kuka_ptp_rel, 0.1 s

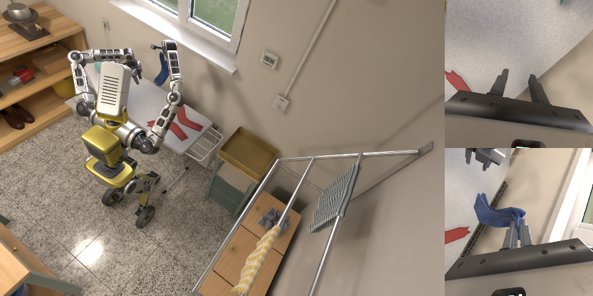R joints 129 5 -87 44 -63 76 -92, 555 53 1277, 46 54 -71, 46 54 71, 7. L joints -45 134 57 96 119 -78 -30, 474 221 1032, 15 -12 -98, 94 33 10, 43. Torso joints 329. Base. Camera -514 -780 2195, 58 16 -80, 48 -86 18

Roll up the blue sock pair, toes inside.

R: PTP_REL {A1 -0.20, A2 -0.19, A3 0.39, A4 -0.97, A5 0.39, A6 0.52, A7 -1.48}
R: GRIP(7.4)
L: PTP_REL {A1 -0.44, A2 -0.56, A3 0.24, A4 0.52, A5 -0.74, A6 1.22, A7 -2.37}
